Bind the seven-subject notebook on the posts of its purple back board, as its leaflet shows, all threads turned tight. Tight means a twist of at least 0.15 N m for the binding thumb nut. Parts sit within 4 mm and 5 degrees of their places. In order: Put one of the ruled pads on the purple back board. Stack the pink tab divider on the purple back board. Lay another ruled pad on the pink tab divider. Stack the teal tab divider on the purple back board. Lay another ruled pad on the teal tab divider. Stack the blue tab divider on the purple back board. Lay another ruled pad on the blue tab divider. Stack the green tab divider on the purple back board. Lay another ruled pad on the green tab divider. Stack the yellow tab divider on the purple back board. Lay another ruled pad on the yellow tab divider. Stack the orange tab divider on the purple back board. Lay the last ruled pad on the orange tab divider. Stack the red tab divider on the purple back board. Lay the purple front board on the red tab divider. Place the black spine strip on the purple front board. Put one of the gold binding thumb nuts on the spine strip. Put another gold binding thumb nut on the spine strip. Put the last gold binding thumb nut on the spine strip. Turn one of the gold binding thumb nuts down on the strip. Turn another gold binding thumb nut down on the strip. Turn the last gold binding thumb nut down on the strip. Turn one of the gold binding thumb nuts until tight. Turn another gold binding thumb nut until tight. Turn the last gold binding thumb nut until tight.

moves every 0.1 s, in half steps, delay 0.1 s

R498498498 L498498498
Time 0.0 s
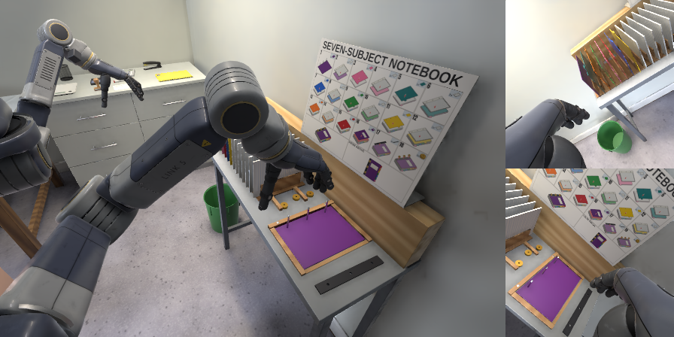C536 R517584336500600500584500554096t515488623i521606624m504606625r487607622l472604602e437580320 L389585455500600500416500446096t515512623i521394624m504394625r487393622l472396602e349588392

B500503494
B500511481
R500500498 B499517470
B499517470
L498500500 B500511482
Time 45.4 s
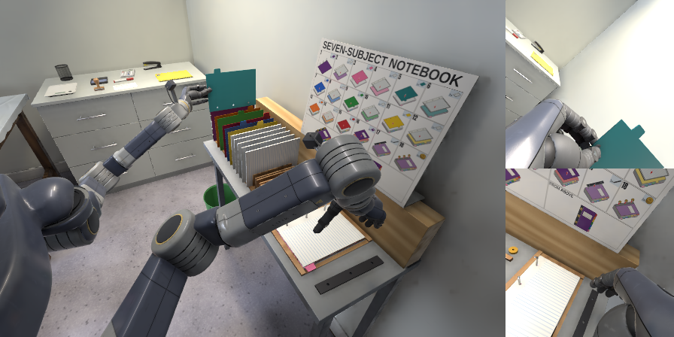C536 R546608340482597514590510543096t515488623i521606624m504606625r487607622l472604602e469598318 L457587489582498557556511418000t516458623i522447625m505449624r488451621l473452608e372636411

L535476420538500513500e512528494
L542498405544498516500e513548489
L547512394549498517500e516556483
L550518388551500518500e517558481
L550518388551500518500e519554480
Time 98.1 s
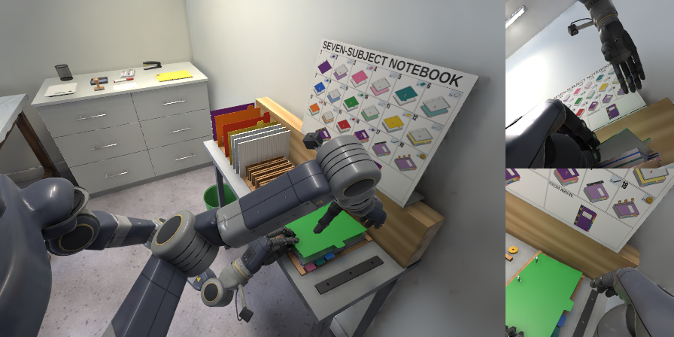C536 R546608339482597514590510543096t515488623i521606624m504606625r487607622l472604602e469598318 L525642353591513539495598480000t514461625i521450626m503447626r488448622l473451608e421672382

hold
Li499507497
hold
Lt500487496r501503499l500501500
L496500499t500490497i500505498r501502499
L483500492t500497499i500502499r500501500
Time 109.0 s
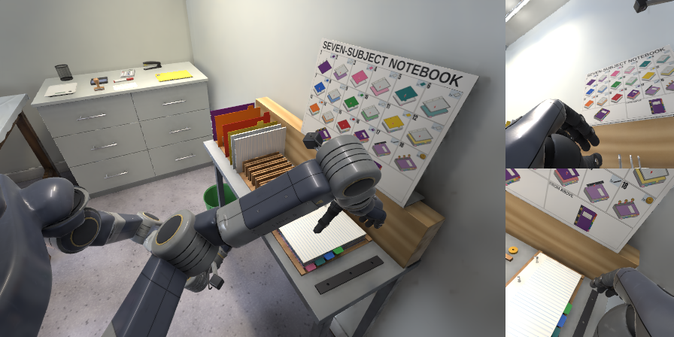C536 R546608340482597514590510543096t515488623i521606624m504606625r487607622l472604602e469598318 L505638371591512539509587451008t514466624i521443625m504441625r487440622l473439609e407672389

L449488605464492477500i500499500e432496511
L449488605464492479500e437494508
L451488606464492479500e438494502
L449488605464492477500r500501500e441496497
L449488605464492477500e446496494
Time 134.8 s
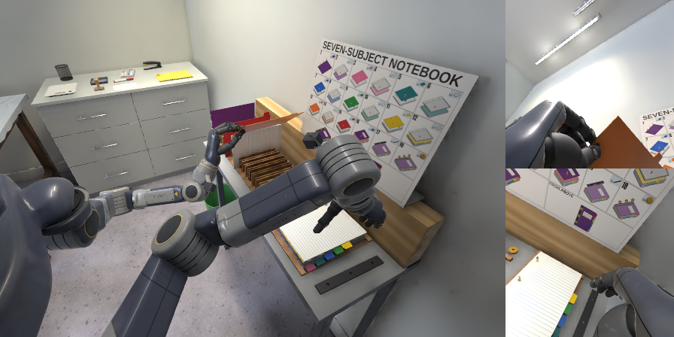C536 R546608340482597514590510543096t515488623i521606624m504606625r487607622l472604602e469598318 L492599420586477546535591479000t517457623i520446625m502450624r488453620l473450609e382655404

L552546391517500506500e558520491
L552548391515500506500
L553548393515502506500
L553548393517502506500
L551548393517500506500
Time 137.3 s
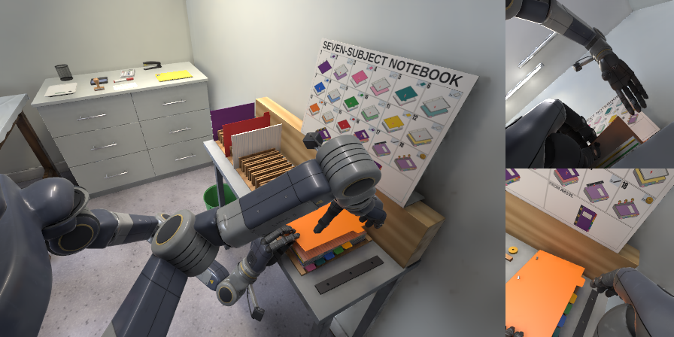C536 R546608340482597514590510543096t515488623i521606624m504606625r487607622l472604602e469598318 L526638353588477542518597516000t517457623i522446625m503449624r488452621l473450609e424669384

hold
L498498500495500505500t498470484i498520490m502507496r500502499
L498498500488502508500t496477489i498516493m502505498r500501499
L498498500481502512500t495482492i499514494m501504498e495506497
L498500498478504515500t495485493i500513495r500501500
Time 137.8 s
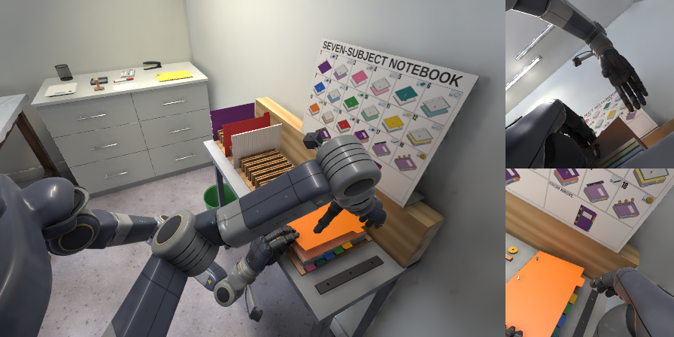C536 R546608340482597514590510543096t515488623i521606624m504606625r487607622l472604602e469598318 L526638353589483543514599509000t516457623i520446625m504449625r488451621l473450609e423670384

L498500500476504517500t494487494i500512495m500504498r500501500
L496498499474504517500t494488495i499510496m500503498
L498498500476504517500t495488495
L500500502476502517500i499507497m501502499
L498498502480502514500t497488495m501502499
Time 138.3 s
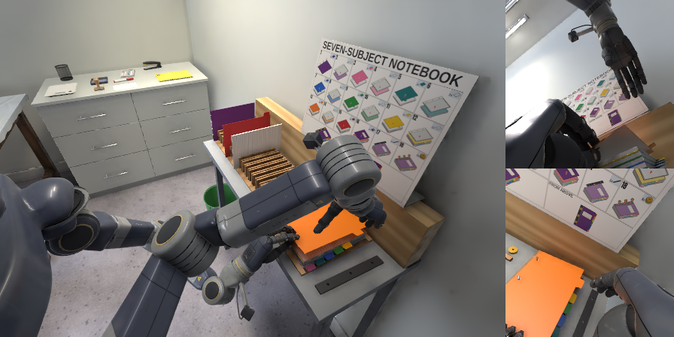C536 R546608339482597514590510543096t515488623i521606624m504606625r487607622l472604602e469598318 L526639353591508540498599485000t514460624i521448625m503448625r487450622l473450609e421673381

L498500502486502509500t497488496i499506498
Lt497488496
L498498500498500502500t497488496i500505498
hold
Li500504498r501504498
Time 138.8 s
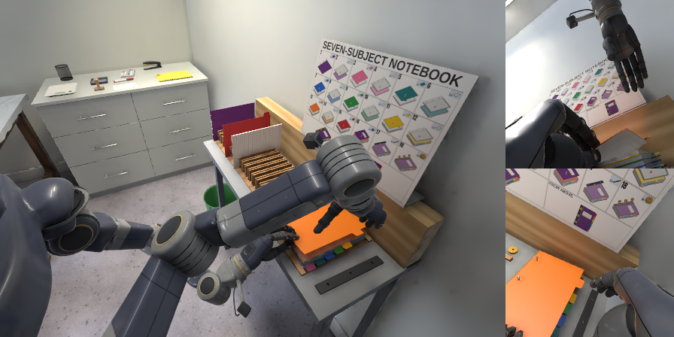C536 R546608339482597514590510543096t515488623i521606624m504606625r487607622l472604602e469598318 L525640353591517538492597476000t514461625i521449625m504448625r487449623l473450609e420675379

L496500499t498491497i500503499m500502500r500503499
L483498492t499497499i500501500m500501500r500501500
L467496490498500498500t500501500i500499500m500499500r500499500l500499500
L450492505493500494500t500502500i500498500m500498499r500498499l500497500
L440488527488498491500t500503500i500497500m500496500r500496500l500496500
L440488556478494487500t500506500i500493500m500492500r500489500l499489500e439512507
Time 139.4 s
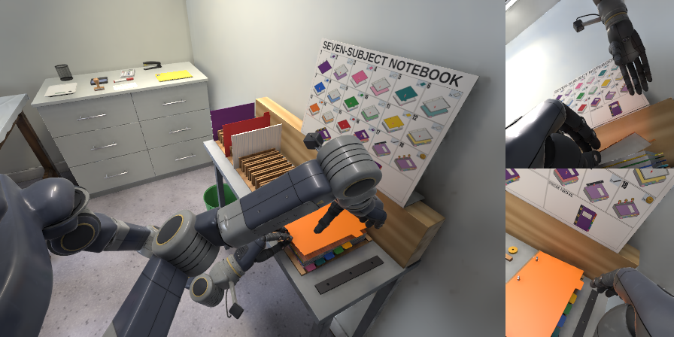C536 R546609339482597514590510543096t515488623i521606624m504606625r487607622l472604602e469598318 L519639353591516538494596474000t514462625i521448625m504447625r487448622l473449609e415677378

L441488579471492481500t501505500i500493500r501492499e437510508
L443488596467490476500r500494499l500492500e436508504
L445488604461490473500i500497501l500496500e441506499
L446488609459490472500e446504496
L448490611459488474500e452504493
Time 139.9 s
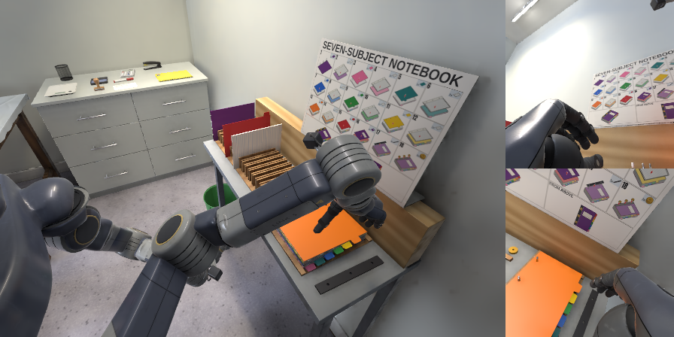C536 R546608340482597514590510543096t515488623i521606624m504606625r487607622l472604602e469598318 L503636375591509541515584448013t515468625i521439625m504439625r487438622l472437609e397680379

L448490609459488474500r500501500l500499500e461504489
L446488609459488472500e468506487
L446488609459488472500e476506486
L448488609459488472500e484504488
L448488609457488472500e493500496
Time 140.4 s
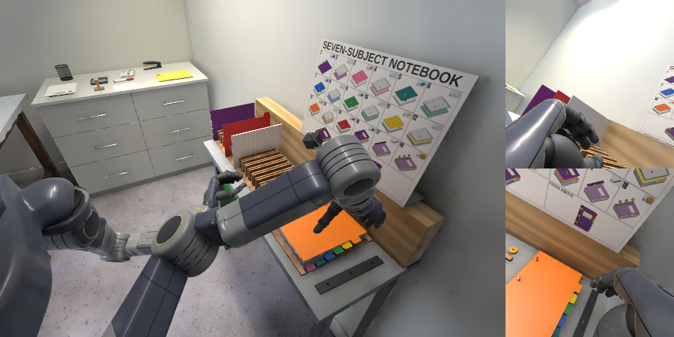C536 R546608340482597514590510543096t515488623i521606624m504606625r487607622l472604602e469598318 L488633407588503548540551424014t515468625i521439626m504439625r487438622l472436609e386681376

L449488605459490474500e498494510
L455488597464490477500e503490523
L466490587468490478500e509484533
L485492566477492484500
L501492548486496491500
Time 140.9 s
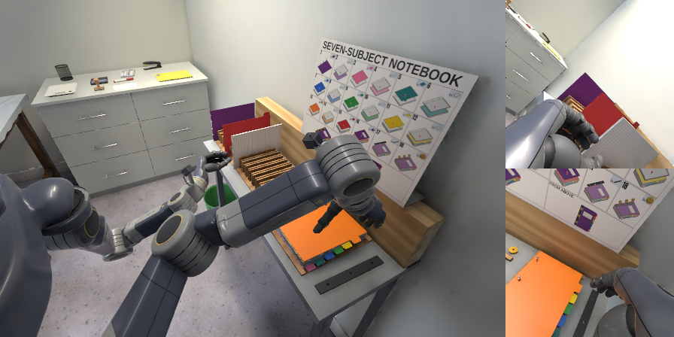C536 R546608340482597514590510543096t515488623i521606624m504606625r487607622l472604602e469598318 L475630436583500555555509417014t515468625i521439626m504439625r487438622l472436609e385679380

L518496531493498496500
L527498518
L526498510
L523498507
L517498506500500500500e512486517
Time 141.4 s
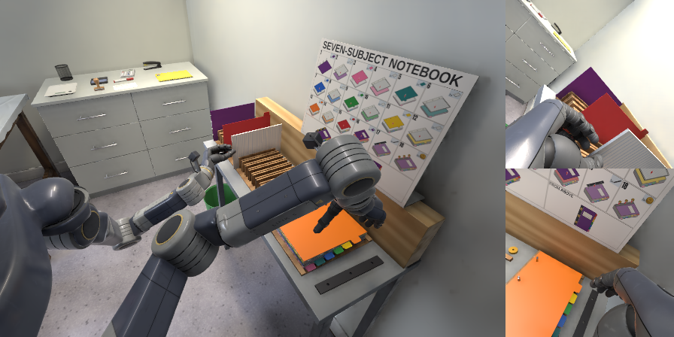C536 R546608340482597514590510543096t515488623i521606624m504606625r487607622l472604602e469598318 L479629445582500557557500418014t515468625i521439626m504439625r487438622l472436609e390675387

L510498502
L504498499
L500498498
hold
hold
Lt500494500i500506500m500505500r500505500l500505500
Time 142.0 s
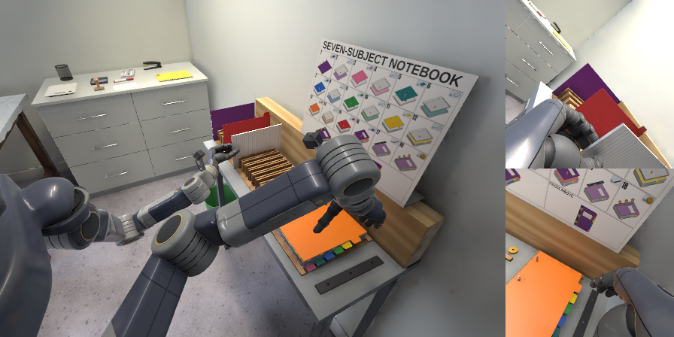C536 R546608340482597514590510543096t515488623i521606624m504606625r487607622l472604602e469598318 L482629446582500557557500418014t515468625i521439626m504439625r487438622l472436609e392673389

hold
Lt500494500i500506500m500505500r500506500l500505500
Lt500494500i500507500m500505500r500506500l500505500
Lt500494500m500505500r500506500l500505500
Lt500497499i500503499m500501500r500507500l500507500
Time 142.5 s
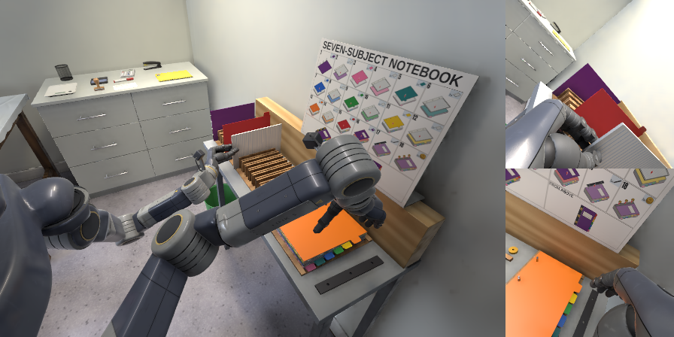C536 R546608340482597514590510543096t515488623i521606624m504606625r487607622l472604602e469598318 L482629446582500557557500418001t515462625i521446627m504445626r487446622l472443609e392673389

Lt502481492i499510495m500503497r501504498l500506500
Lt504466482i498517491m500507495r502507497
Lt506457473i498522488m501510494r502508496l501502499
Lt506459475m501510495r501508496l501503499
L499488496i496523488
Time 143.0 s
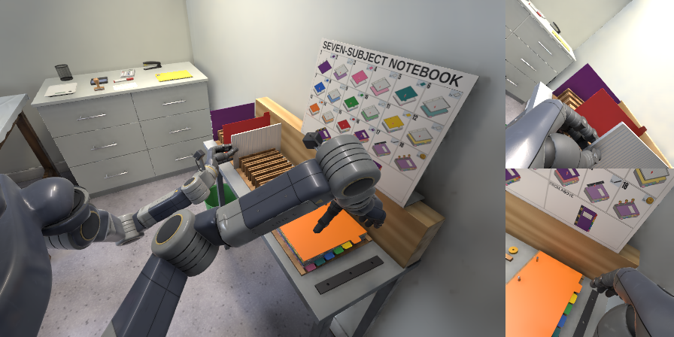C536 R546608340482597514590510543096t515488623i521606624m504606625r487607622l472604602e469598318 L482629446582500557557501418000t515459624i521447625m505446625r487447623l472449609e392673389

L498474498l501502499
L495448497
L492422492502498498500e521464542
L493406484510496500500e528452547
L499404475518496504500e533452542
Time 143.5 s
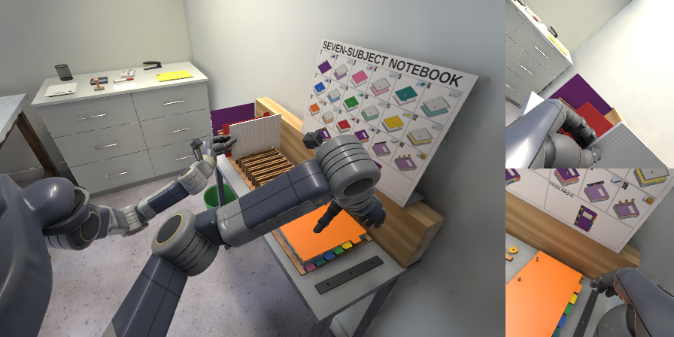C536 R546608340482597514590510543096t515488623i521606624m504606625r487607622l472604602e469598318 L481614445582499558558504419000t516459624i521446626m505447624r487449621l473450608e396665397

L508420463525494508500e530460531
L518446447536494512500i498526487r501503499e523474517
L530474431544494516500e517490506
L540500417547494517500e515502497
L547518404550496515500e518506494
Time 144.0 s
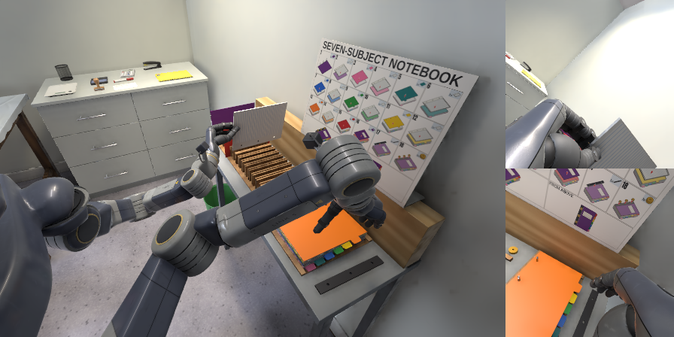C536 R546608340482597514590510543096t515488623i521606624m504606625r487607622l472604602e469598318 L486602432579492561559535427000t516459624i520445626m505448624r487451621l473451608e401659402

L550528397548498515500t504462477i499527486m500508496e524504493
L551534395545496517500e532500493
L552536391545496517500e541498491
L552538389545498517500e545496490
L554540389545498517500e552492489
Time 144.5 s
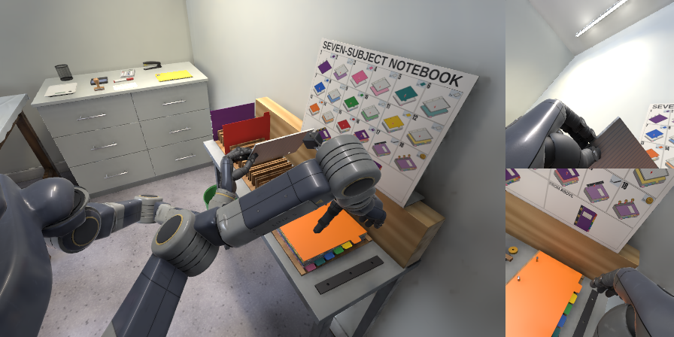C536 R546608340482597514590510543096t515488623i521606624m504606625r487607622l472604602e469598318 L501610403579479557552572454000t516458624i520445626m504448624r488451621l473451608e409660400

L554538389546496515500e556490486
L552538389544496514500e557490482
L552538391544498516500
L551538393544498516500t503462477i498528485
L545538400542496516500
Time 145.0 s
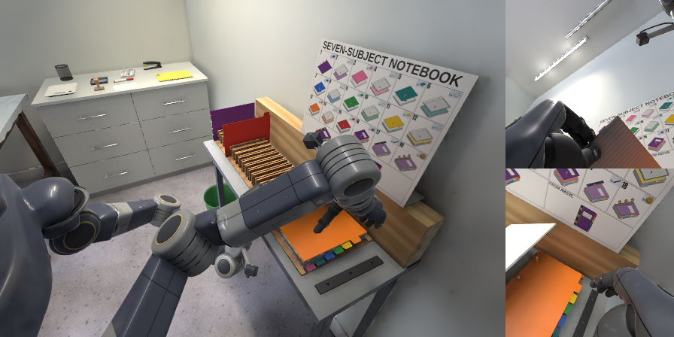C536 R546608340482597514590510543096t515488623i521606624m504606625r487607622l472604602e469598318 L517621373582470549540591491000t517458624i520445626m504448624r487451621l473451608e424658396

L538536412536496514500
L530530431526498510500
L521522453517500506500
L510512476509502504500
L502504490
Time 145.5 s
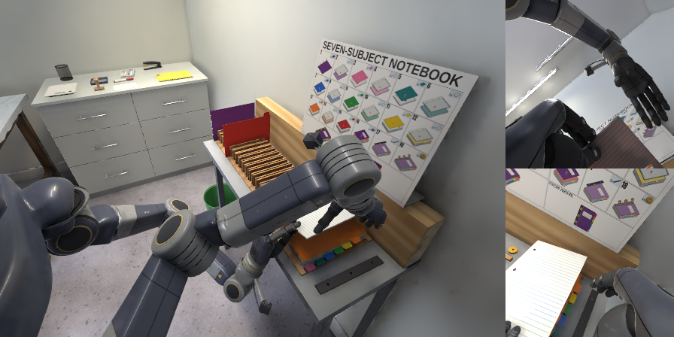C536 R546608339482597514590510543096t515488623i521606624m504606625r487607622l472604602e469598318 L526630354584466542530594515000t517458624i522445626m504447624r487450621l473451608e435657389

Lt502462478m500508496
hold
hold
L498504500502500500500
L498512500504500501500
L498520500506502501500
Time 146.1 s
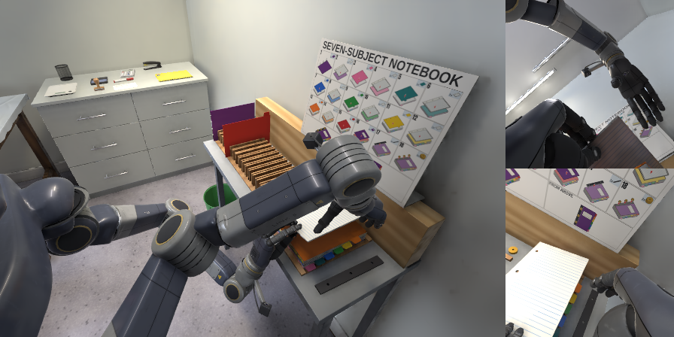C536 R546608339482597514590510543096t515488623i521606624m504606625r487607622l472604602e469598318 L526631353585467541529594517000t517458624i522445626m504447624r487450621l473450608e435657389

L496524499t501463478i497529485l502501500e499498504
L496520499500502502500
L498514498496500501500
L500508500492500500500
L500504500490500498500
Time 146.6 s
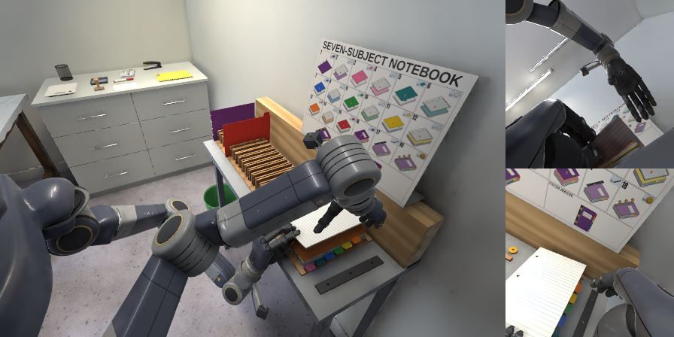C536 R546608340482597514590510543096t515488623i521606624m504606625r487607622l472604602e469598318 L526636353586468540527595517000t516458624i521445626m504447624r487450621l474451609e434658389

L498500500494500499500
hold
hold
Lt500463478i497529484l499500500
L498500498500500500500t499466481i498526487m501507497
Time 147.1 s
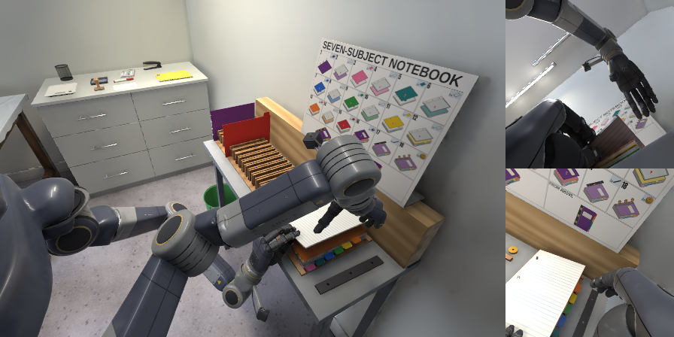C536 R546608339482597514590510543096t515488623i521606624m504606625r487607622l472604602e469598318 L526637353586470542528595512000t516458624i521445626m504447624r487450621l474451609e434659387

L498498498495500503500t497473487i498522490m501504498r501502499
L498498498490502508500t496479490i498519492m501503499r500501500
L498498498482504514500t496482492i499517493m500502499r500501500l501501500
L498498500477506519500t496485494i500516494
L498500502474506523500t496487495i501514494m500501499
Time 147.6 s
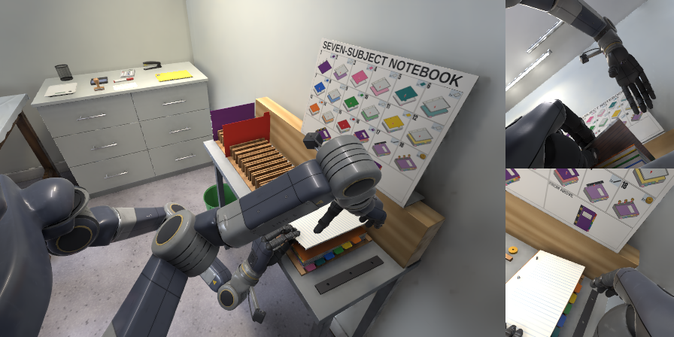C536 R546608339482597514590510543096t515488623i521606624m504606625r487607622l472604602e469598318 L526638353589485542518598499000t514460624i521446626m504447625r487449622l473450609e432661388

L498500500474506523500i499512495m500501500
L498500500475506521500t497486495m500500501
L498500500475506521500t498487495i499509496
L498500500480504516500
L498500500487502511500i499507497
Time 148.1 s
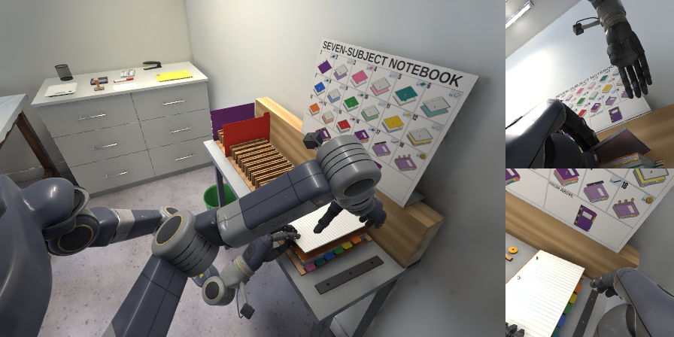C536 R546608339482597514590510543096t515488623i521606624m504606625r487607622l472604602e469598318 L526639353592512538498597475000t514463625i521449625m504446626r487448623l473450609e428664387

L498500500492502506500i500506498
Lt499487495m500500499
Lt499487496
Li499505498
L497500497t499490497i499504498r501502499l501502499
L483500492t500497499i500501499r500501500l500501500
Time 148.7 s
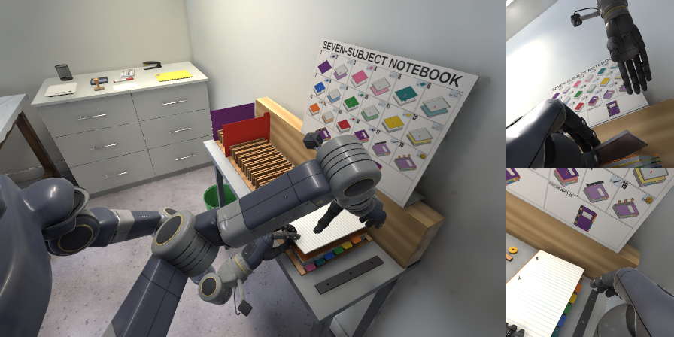C536 R546608339482597514590510543096t515488623i521606624m504606625r487607622l472604602e469598318 L526639353592516537494596472001t514463625i521449625m504446625r487447623l473449609e428665387

L468498489t500501500i501499500m500499500r500499500l500499500e489504502
L451494501495500497500t500502500i501498500m500498500r500498500l500497500e473506510
L439490523489498493500t500503499i500497500m500496500r500497500l500495500e455510516
L439488552484496488500t500504499i500493500m500495500r500492499l500494500e441510524
L442490575479494485500t501502499r500494499l500493500e431508525
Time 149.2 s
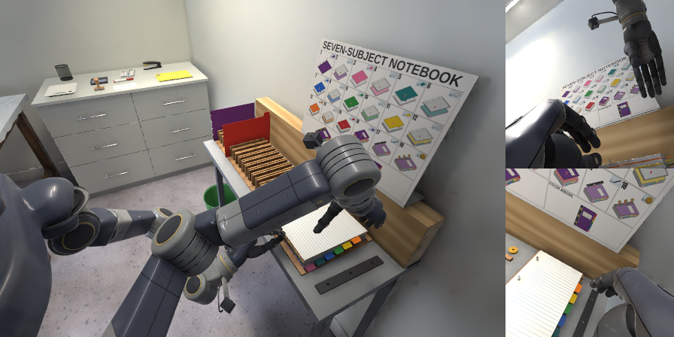C536 R546608339482597514590510543096t515488623i521606624m504606625r487607622l472604602e469598318 L514638356592515537498594467006t514466625i522446625m504443625r487444623l473446609e421666389

L444490592473492482500l500494500e424504526
L448490603470490481500t501499500r501500500l499495500e423500521
L449492605470490481500e424498518
L449492605470492479500e425496514
L449490607468492478500e428494508
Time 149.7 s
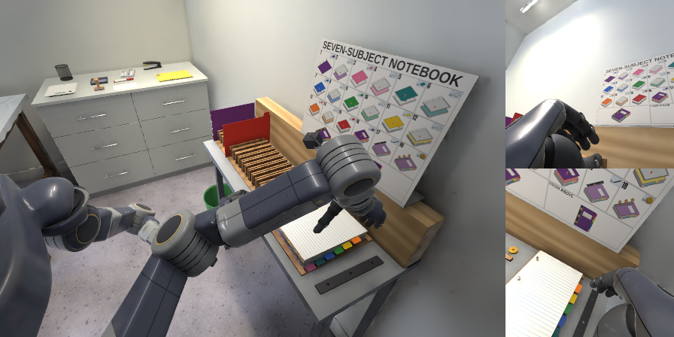C536 R546608340482597514590510543096t515488623i521606624m504606625r487607622l472604602e469598318 L499635383591509540517581443011t515467624i522441625m504440625r488440622l472438609e400667395

L449490607468490480500e432494503
L449492605470490481500e435496497
L449492605470490479500e440496493
L449490605468490478500e447494490
L449490605468490480500e453494489
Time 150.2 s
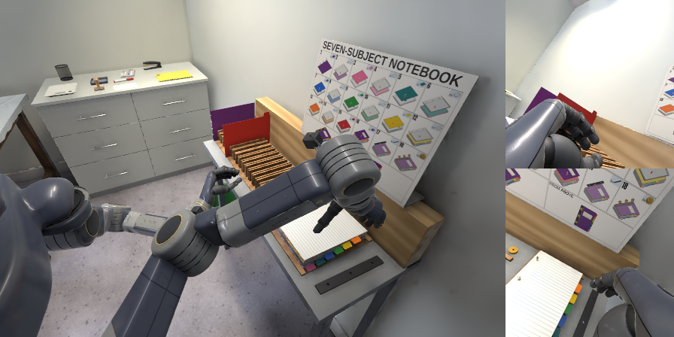C536 R546608340482597514590510543096t515488623i521606624m504606625r487607622l472604602e469598318 L483633416588502547539551424011t515466624i522441625m504440625r488440622l472438609e377665395

L449490605470490481500e459496491
L449490605470490481500e470510479
L449490605468492480500e485526466
L450490603470492481500e498526471
L458490593473492482500e511518486
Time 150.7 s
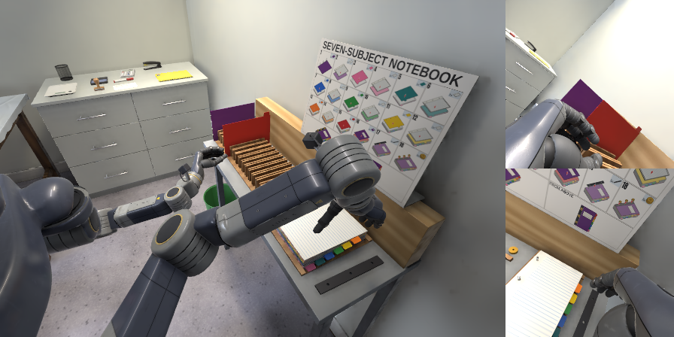C536 R546608340482597514590510543096t515488623i521606624m504606625r487607622l472604602e469598318 L470630444585500553551521417011t515466624i522441625m504440625r488440622l472438609e370667390

L469492581477492484500e518508500
L486496562482494490500
L502496546489496493500
L518496529495498497500
L529498517
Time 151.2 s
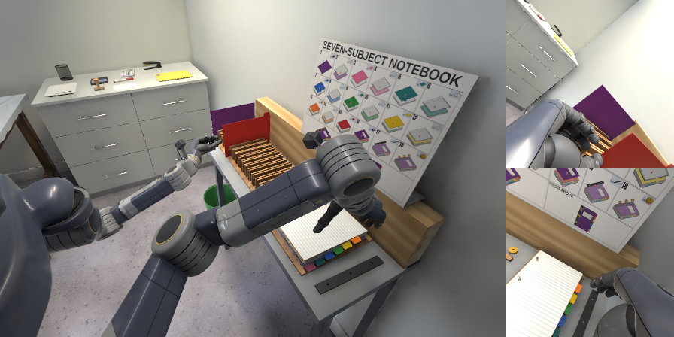C536 R546608340482597514590510543096t515488623i521606624m504606625r487607622l472604602e469598318 L465629463582500557557500418011t515466624i522441625m504440625r488440622l472438609e373668391

L528498511e524486522
L523498507
L516498504
L508498502e516504500
L504498499e513506497
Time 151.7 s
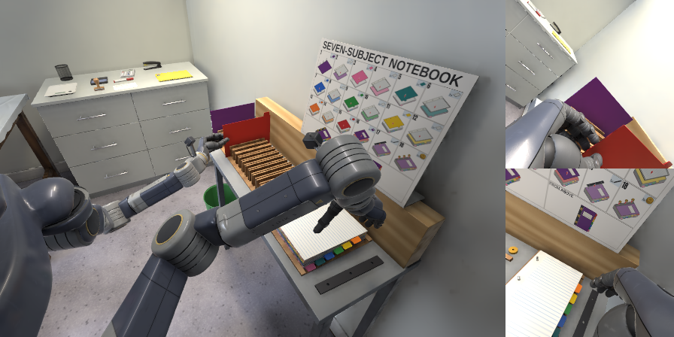C536 R546608340482597514590510543096t515488623i521606624m504606625r487607622l472604602e469598318 L471629466582500557557500418011t515466624i522441625m504440625r488440622l472438609e380666395

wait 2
L498498498
hold
Lt500495500i499504500m500505500r500506499l500506500
hold
Lm500505500r500506500l500506500
Lt500496500i500504500m500505500r500504500l500505500
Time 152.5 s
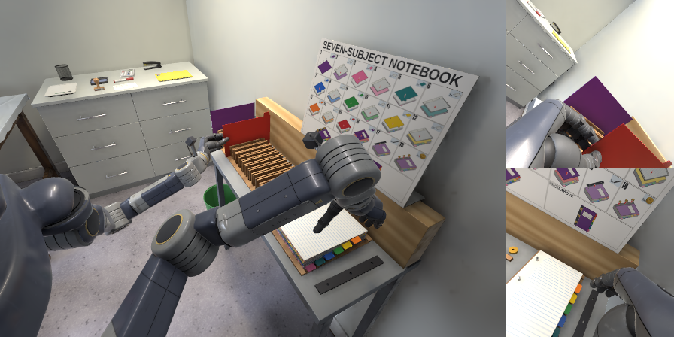C536 R546608340482597514590510543096t515488623i521606624m504606625r487607622l472604602e469598318 L472629466582500557557500418003t515462624i521444625m504444625r488445621l472443609e380666395

Lt500496500i500504500m500505500r500504500
Lt500498500i500504500r500501500
Lt501492498i500503499m500502499r500501499l500503500
Lt503476489i499510495m500506496r500504498
Lt506463479i499517491m501510494r501505498
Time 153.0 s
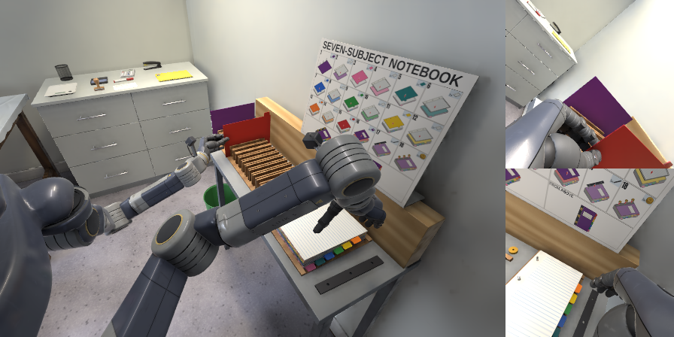C536 R546608340482597514590510543096t515488623i521606624m504606625r487607622l472604602e469598318 L472629466582500557557500418000t515460624i521448625m504448626r487447622l472449610e380666395

Lt506461476i499520489m501512493r501506497
L498490498i500521489m501513493l501503499
L497476497
L495452497
L491426494502500500500e505462534
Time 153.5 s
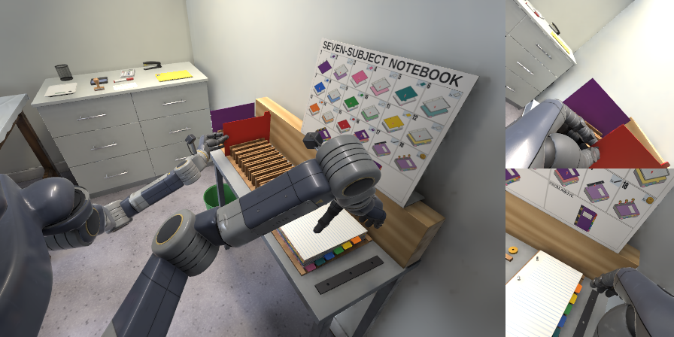C536 R546609340482597513590510543096t515488623i521606624m504606625r487607622l472604602e469598318 L472625466582501557557501418000t514458624i519448624m501448625r487448621l472450609e381664397

L493408486508500502500e503452540
L497404479516502504500e502452535
L506418466525502508500t506463478i500523488r501503499l499500500e507466524
L517442453532500511500t505464478r500501500l500501500e508484512
L527470436540498515500e510500502
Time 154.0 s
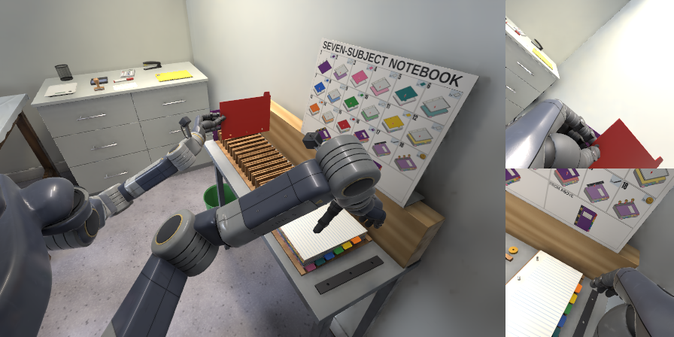C536 R546608340482597514590510543096t515488623i521606624m504606625r487607622l472604602e469598318 L472604461583497556556516419000t515457623i520446625m502449625r488450620l472452609e381654404

L536494424544498516500e512516492
L543510411544498516500e517524488
L547518402542498514500e523522489
L548524396540498513500e529518490
L551528395536500512500e534516493
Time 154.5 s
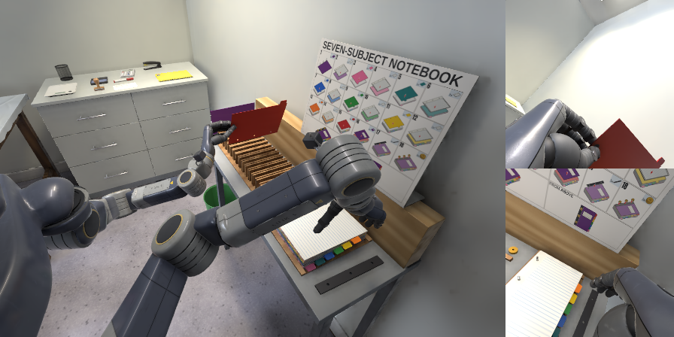C536 R546608340482597514590510543096t515488623i521606624m504606625r487607622l472604602e469598318 L483604438583488555552555434000t515457623i520446625m502449625r488450620l472452609e385657403

L551528393536500512500e540510495
L552530391536498512500e546506496
L552528391534498512500e552504496
L552528391534498514500t504464478m503512493l500499500e556502496
L552530391536500514500e559500495
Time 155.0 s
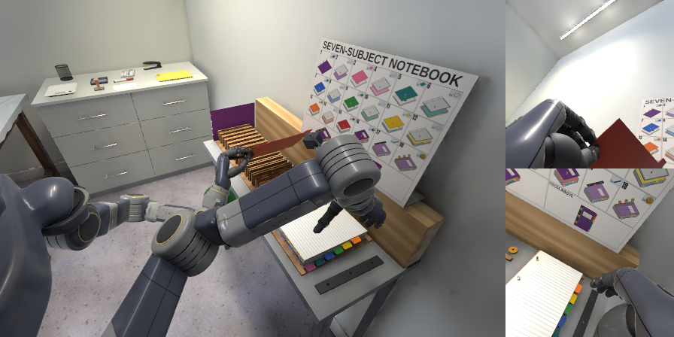C536 R546608340482597514590510543096t515488623i521606624m504606625r487607622l472604602e469598318 L498612408584482551543579458000t515457623i520446625m502449625r488450620l473452609e397660402

L551530393536500512500e561498491
L551528393534498512500t502464478m497510495r500501500e565496486
L552526391534498512500e566496482
L550530390536500514500e564496480
L549530394536500514500m500512493e563494477
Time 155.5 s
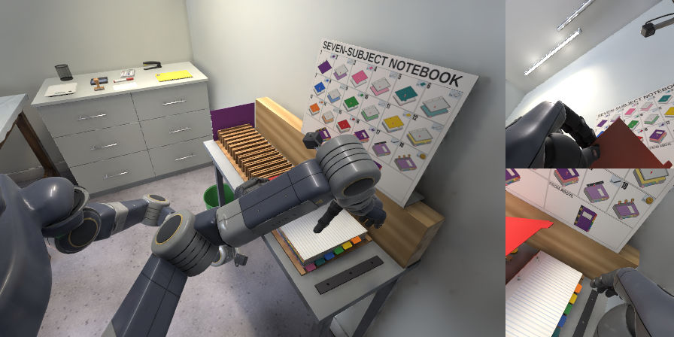C536 R546609340482597514590510543096t515488623i521606624m504606625r487607622l472604602e469598318 L515622375586477545531595491000t516457623i520446625m505448625r487450621l472451609e417660398

L545530402532500511500e559494475
L538530412528500511500
L530526433523500509500
L518518457515500506500
L510512476508500502500
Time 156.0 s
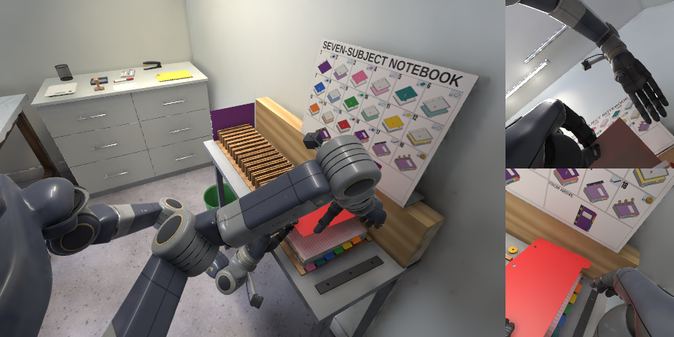C536 R546608339482597514590510543096t515488623i521606624m504606625r487607622l472604602e469598318 L525629354588475540522597514000t516457623i521447625m508448625r487450621l472451609e429659392

L502504490504500501500
hold
hold
hold
L498508498494498499500
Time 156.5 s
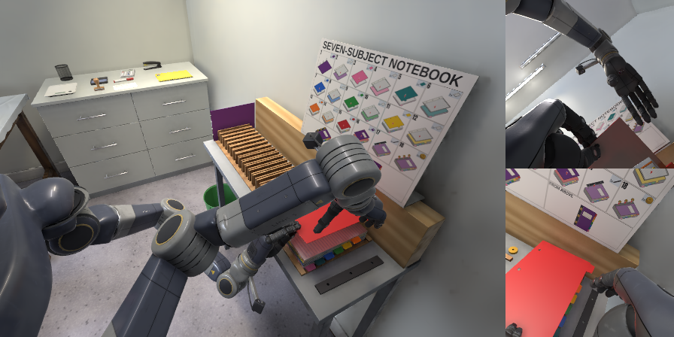C536 R546608340482597514590510543096t515488623i521606624m504606625r487607622l472604602e469598318 L526630353588474540521597516000t516457623i521447625m508448625r487450621l472451609e430659391

L498518498491496496500t501465478m497513492r501503499
L497526497489496495500
L497526497487498495500
L496518499484498496500t502465479i499524487m502511494
L498510500486498499500
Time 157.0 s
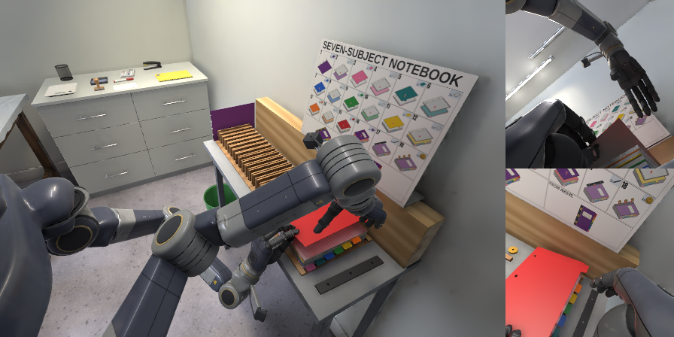C536 R546608339482597514590510543096t515488623i521606624m504606625r487607622l472604602e469598318 L525636353586475544524597506000t515457623i520446625m502449625r488450621l472451609e431663386

hold
Li498523488m501513493r501505498l501501500
hold
hold
L498492500
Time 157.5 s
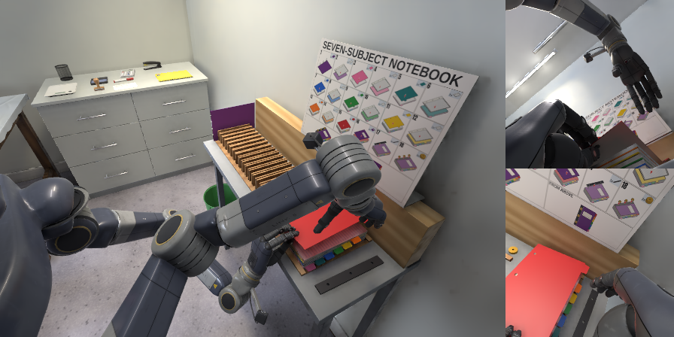C536 R546608340482597514590510543096t515488623i521606624m504606625r487607622l472604602e469598318 L525637353586478546524597502000t515457623i521447625m505448625r488448622l473451609e432664384

L498486500502500500500
L500484498512502503500
L501482496518502502500
L502484490516500502500
L506488481512500503500
